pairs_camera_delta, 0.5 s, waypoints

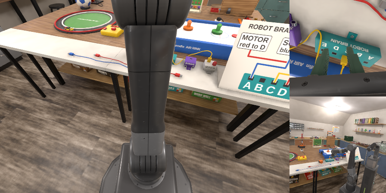R 109 -241 706, 21 31 93, -98 13 18, 33. Base. Camera 457, 0 -66 -75

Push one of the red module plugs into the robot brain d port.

position x=+23 y=+25 z=-25 rotation rx=-24.7 ry=-3.8 rz=-21.3 | base forward=+0 left=+0 turn_left=+0.0
